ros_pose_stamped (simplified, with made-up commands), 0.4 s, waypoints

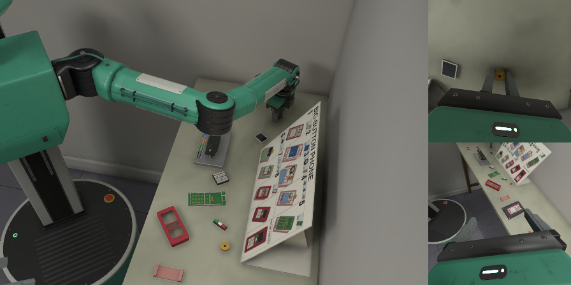R 593 -57 297, -12 79 -61, 83 42 37, 110. L 241 836 15, 0 -1 -100, -40 92 -1, 24. Base. Camera 1100 133 1126, -58 30 -76, 46 89 0
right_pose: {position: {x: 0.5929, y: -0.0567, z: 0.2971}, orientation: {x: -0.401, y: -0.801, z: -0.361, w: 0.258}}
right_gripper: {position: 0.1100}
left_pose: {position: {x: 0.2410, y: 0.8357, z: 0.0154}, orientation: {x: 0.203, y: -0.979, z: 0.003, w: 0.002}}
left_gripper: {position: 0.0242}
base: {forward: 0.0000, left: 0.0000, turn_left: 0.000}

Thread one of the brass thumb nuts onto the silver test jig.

right_pose: {position: {x: 0.5928, y: -0.0567, z: 0.2972}, orientation: {x: -0.401, y: -0.801, z: -0.362, w: 0.258}}
left_pose: {position: {x: 0.2392, y: 0.8132, z: 0.0721}, orientation: {x: 0.277, y: -0.961, z: 0.007, w: 0.000}}
left_gripper: {position: 0.0142}
base: {forward: 0.0001, left: 0.0000, turn_left: 0.000}
